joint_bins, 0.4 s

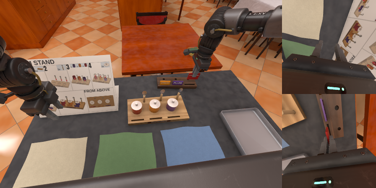R joints 109 38 -125 83 -69 18 51, 586 -377 115, 0 0 -100, 99 -13 0, 5. L joints 122 46 -117 137 -72 12 -94, 389 296 171, 0 0 -100, 100 -3 0, 40. Torso joints 657. Base. Head -7 53. Camera 124 -9 585, 60 -7 -80, -12 -99 0

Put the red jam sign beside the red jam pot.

144 127 144 159 110 130 156 11 128 128 128 128 128 128 128 92 128 128 128 128 128 128
